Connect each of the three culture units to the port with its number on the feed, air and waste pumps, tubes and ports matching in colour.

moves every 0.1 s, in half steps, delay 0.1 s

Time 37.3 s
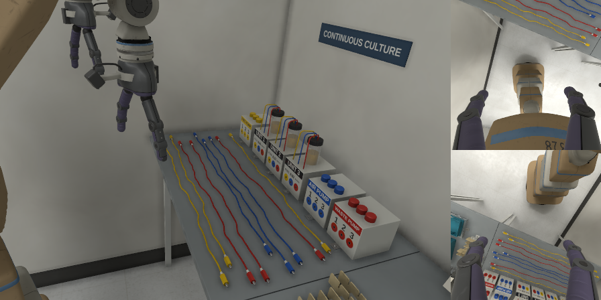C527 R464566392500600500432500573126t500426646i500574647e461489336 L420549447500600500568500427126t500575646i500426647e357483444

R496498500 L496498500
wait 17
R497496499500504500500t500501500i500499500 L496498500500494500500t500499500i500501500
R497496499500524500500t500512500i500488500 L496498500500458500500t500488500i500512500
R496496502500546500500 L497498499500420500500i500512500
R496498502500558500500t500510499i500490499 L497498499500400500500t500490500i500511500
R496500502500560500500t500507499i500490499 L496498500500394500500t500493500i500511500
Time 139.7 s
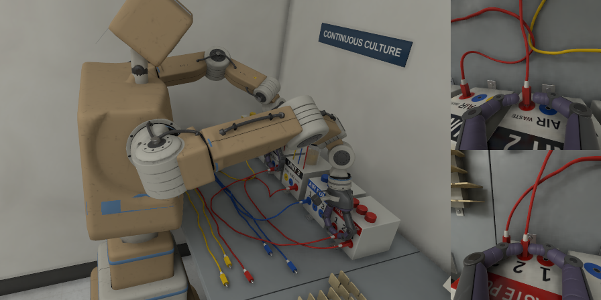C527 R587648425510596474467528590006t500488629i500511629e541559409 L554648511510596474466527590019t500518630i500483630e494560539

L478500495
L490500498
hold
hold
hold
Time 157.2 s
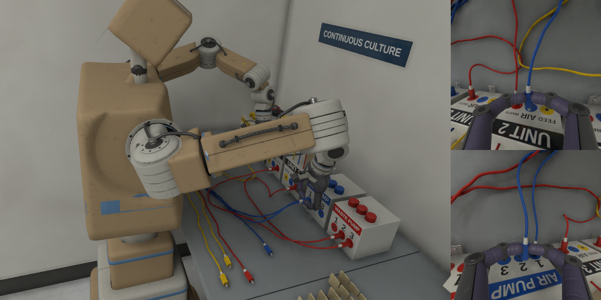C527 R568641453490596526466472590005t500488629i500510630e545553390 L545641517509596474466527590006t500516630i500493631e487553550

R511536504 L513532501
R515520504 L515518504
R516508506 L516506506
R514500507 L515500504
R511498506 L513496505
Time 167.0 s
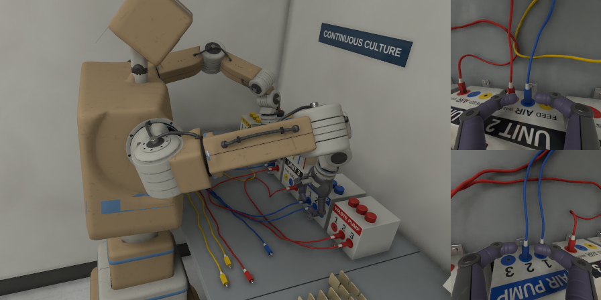C527 R571642452492596526469473591025t500479630i500520631e546554390 L550643520510596475465527590024t500521630i500480630e489555547

R487494482493538499500 L456484559504472505500
R488504483493540499500 L453496567506468504500
R488506483493540499500 L452496568506466504500e462490541
R486504484494540501500 L453496565507468506500
R485504482492538501500 L454496563507468506500
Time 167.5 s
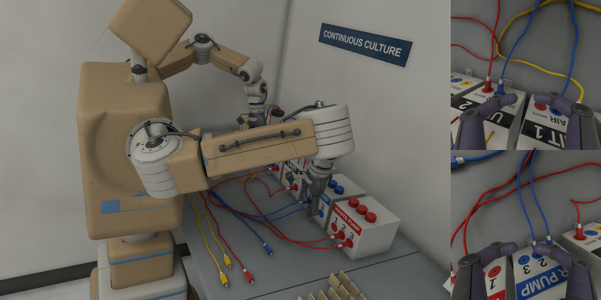C527 R569640447500598522499478598025t500479630i500520631e546553384 L539638535513597482445523580024t500521630i500480630e478551559

R487504482492540501500e499500507 L454496564507468506500
R488504483492540501500e499498507 L454496564507468506500
R488504483495540502500 L454496564505468506500
R488504483495538502500 L456496564505468506500e468510527
R490506483493538503500 L456498564505468506500
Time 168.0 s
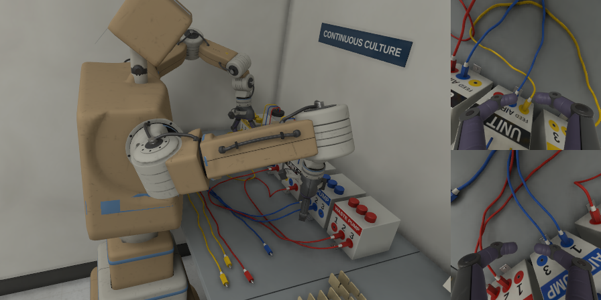C527 R566642443505599515534484593025t500479630i500520631e546553384 L528638552512599490423516562024t500521630i500480630e468550568

R489504485493540503500 L454498564505466506500
R488502483494540505500 L454496564505466506500
R487504482495540504500 L454494564503468507500
R489504481495538504500 L456496564503468507500
R490506483495540504500 L456496564503468507500
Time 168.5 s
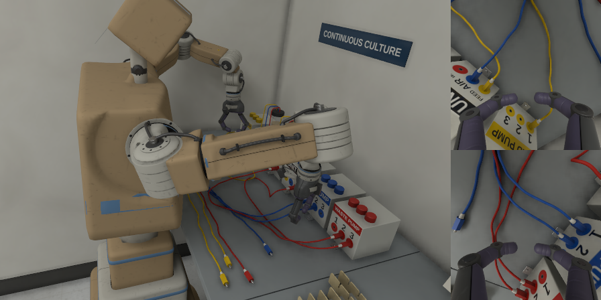C527 R564644439506600507564491576025t500479630i500520631e546555385 L517638569509600496408509538024t500521630i500480630e459552574

R490504483495540504500 L456496564503468507500
R490504483496538506500e501504506 L455496562501468508500
R489504481496538506500 L457496561501468508500
R490504483496538506500 L460494557503470507500
R491504484498530505500 L470496544502476505500
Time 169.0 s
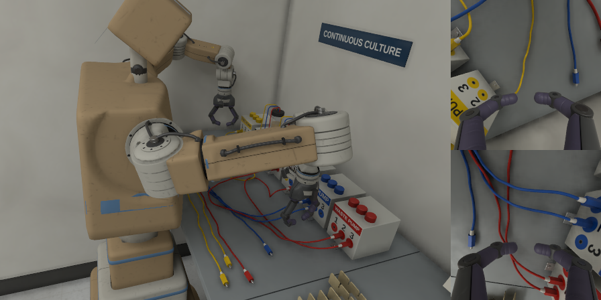C527 R562645435503600502587497550025t500479630i500520631e547556385 L506638586503600499401503510024t500521630i500480630e452553577

R495502489498522505500 L476496530502484504500
R497500493499512503500 L487496515501492502500
hold
hold
hold
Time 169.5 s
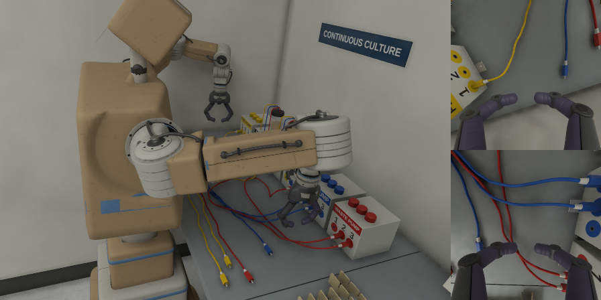C527 R561646433500600500594500534025t500479630i500520631e547558384 L501637594500600500400500497024t500521630i500480630e451554578

hold
hold
L499496494
hold
hold
hold
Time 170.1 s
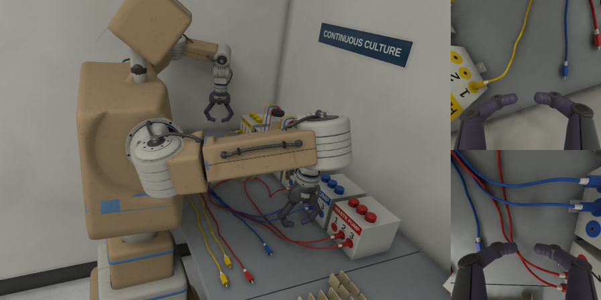C527 R561646433500600500594500535025t500479630i500520631e547558384 L501637593500600500400500497024t500521630i500480630e451554578

B496499500
B484496500
B468492501
L492492493 B455489501
B450488501
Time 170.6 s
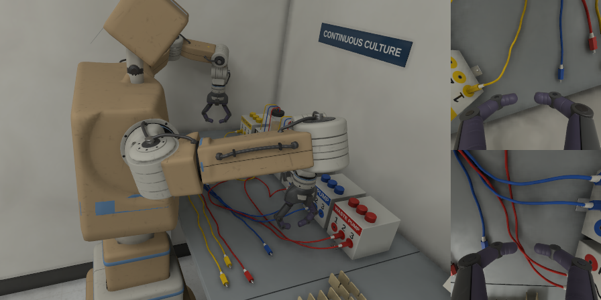C527 R556647430499600500594501535025t500479630i500520631e542558380 L496638590500600500400500497024t500521630i500480630e445554574

B454488501
B466491501
B483496501
hold
hold
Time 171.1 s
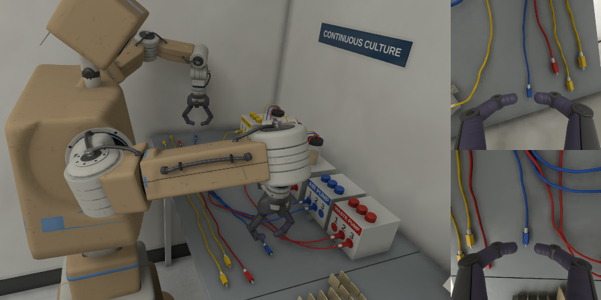C527 R539646418500600500594500535025t500479630i500520631e526558370 L478637578500600500400500497024t500521630i500480630e430554563

hold
hold
hold
hold
hold
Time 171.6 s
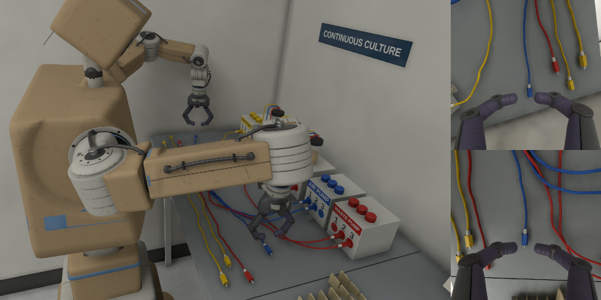C527 R539646419500600500594500535025t500479630i500520631e526558370 L479637579500600500400500497024t500521630i500480630e429554563

hold
hold
L495504502
L492514512500498500500
R498498496 L489526520500496500500
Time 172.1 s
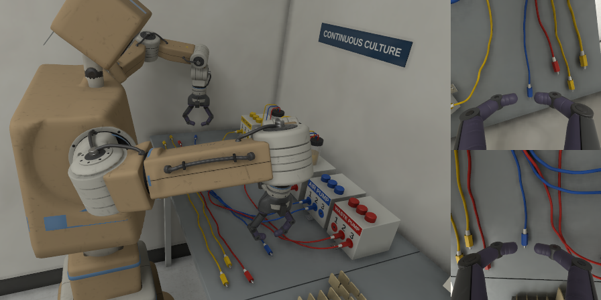C527 R539646419500600500594500535025t500479630i500520631e526558370 L479638579500600500400500497024t500521630i500480630e429554563

R498498495 L487532525502496499500
L487530524502496499500
R496496495 L491522519502496499500
L493510510
L496502502
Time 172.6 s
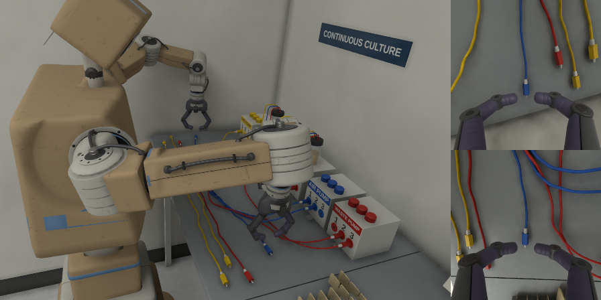C527 R539646418500600500594500535025t500479630i500520631e526558370 L476645585500600500400500494024t500521630i500480630e429558565

hold
hold
R499514498 L498512496
R499530498 L499528498500502500500
R499540498 L499538498
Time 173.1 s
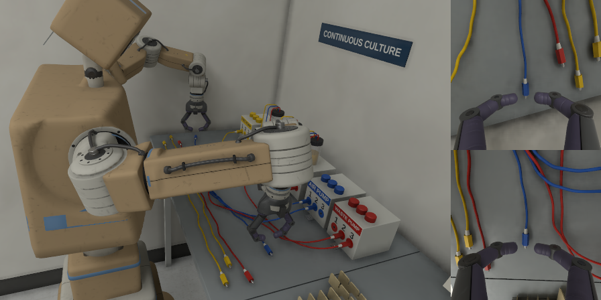C527 R539648418500600500594500535025t500479630i500520631e526558370 L476648586500600500400500493024t500521630i500480630e429559565

R498540496 L499540498500502500500
R498538496 L498536496
R498528496 L498526496
R498516496 L498514496
hold
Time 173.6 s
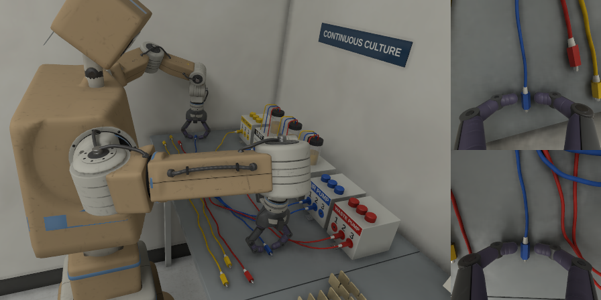C527 R539657418500600500594500535024t500479630i500520630e527565371 L476657586500600500400500495024t500521630i500480630e431565565

hold
Li500500501
Rt500505500i500495500 Lt500496501i500504501
hold
Li500504501
Rt500503501i500496501 Lt500497501i500504501
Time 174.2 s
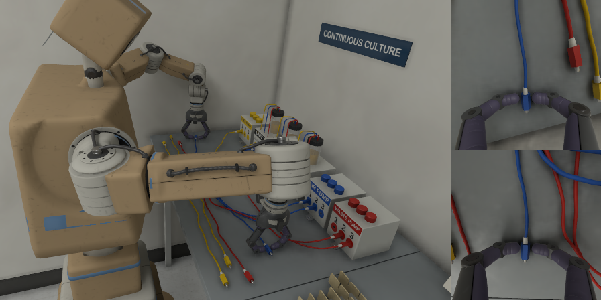C527 R539657418500600500594500535016t500484629i500516630e527565371 L476657586500600500400500495017t500517630i500483630e431565565

Ri500496501 Li500504501
Rt500502501i500496501 Lt500497500i500505500
Rt500502498i500494497 Lt500497500i500505500
Rt500512492i500481487 Lt500497498i500507497
Rt500520485i500471475 Lt500488492i500520487
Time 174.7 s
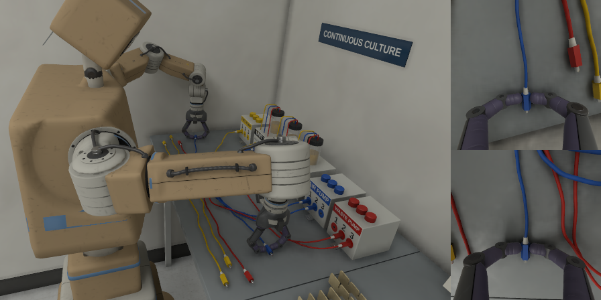C527 R539657418500600500594500535010t500486629i500512630e527565371 L477657586500600500400500495010t500514630i500487630e431565565

Rt500521484i500469473 Lt500480485i500530475
Rt500522484i500469475 Lt500479483i500531472
Rt500521486 Lt500478484i500532473
Ri500468474 Lt500479485i500532474
Rt500520485i500468473
Li500532473
